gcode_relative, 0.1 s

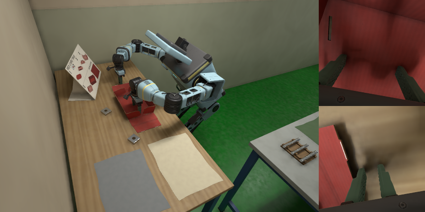R 516 -300 821, 0 7 -100, 3 -100 -7, 22. L 511 54 815, 0 0 -100, 2 -100 0, 91. Base. Camera 878 1029 1688, -38 -68 -63, -89 45 6

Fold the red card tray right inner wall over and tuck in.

T1 G91 G1 X0.0 Y4.2 Z-0.9 A-0.5 B0.0 C0.0 S22.4
T2 G91 G1 X0.0 Y0.0 Z0.0 A0.0 B0.0 C0.0 S91.6
